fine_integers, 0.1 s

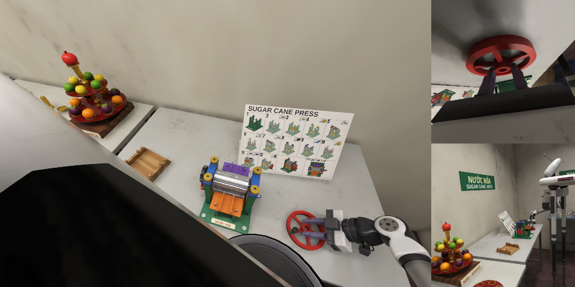R 555 -134 26, -14 63 -76, -98 -20 1, 34. Base. Head 34 49. Camera 235 44 670, 54 37 -75, 57 -82 0
55502,-13446,2604,-20154,16454,7518,3359,0,0,0,6012,8495

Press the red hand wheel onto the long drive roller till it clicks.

55452,-13479,2581,-20159,16468,7518,0,3,11,0,6010,8495
